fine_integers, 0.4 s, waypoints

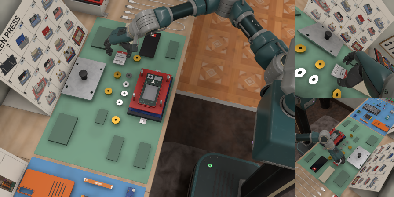R 638 -226 45, 1 0 -100, 100 0 1, 56, tips 15 11 124, 24 82 126, 6 82 125, -10 40 65, -21 39 59. Base. Camera 351 498 1051, 11 -48 -87, -97 -26 2
63805,-22588,4474,22142,22134,64,5634,1517,1108,12447,2405,8235,12555,597,8247,12537,-955,4036,6547,-2133,3896,5948,0,0,0

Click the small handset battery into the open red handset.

63754,-24074,4523,22142,22133,62,5807,1517,1008,12447,2403,8283,12553,592,8262,12538,-957,4041,6511,-2113,3888,5900,-4,-4,-3
